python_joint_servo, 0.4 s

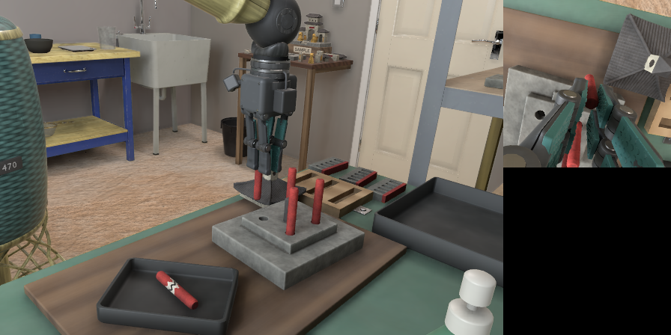R joints 137 4 51 90 -38 -67 76, 709 141 128, 0 0 -100, 33 94 0, 12. Torso joints 515. Camera 1028 -504 387, -44 83 -36, 87 48 5
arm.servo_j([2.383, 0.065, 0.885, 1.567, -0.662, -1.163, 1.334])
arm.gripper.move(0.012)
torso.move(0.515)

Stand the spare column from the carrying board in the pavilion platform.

arm.servo_j([2.392, 0.142, 0.876, 1.493, -0.667, -1.268, 1.235])
arm.gripper.move(0.000)
